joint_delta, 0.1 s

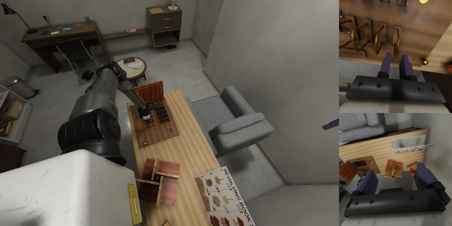R joints 109 2 -96 52 -72 98 -131, 627 5 741, 0 0 -100, 0 -100 0, 94. L joints 13 77 -86 84 68 -18 23, 164 587 143, 0 0 -100, 1 -100 0, 24. Torso joints 679. Base. Head 71 58. Camera 182 65 1014, 17 50 -85, 95 -33 0

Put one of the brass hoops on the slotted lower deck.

L499491499488505503494500 B500500500
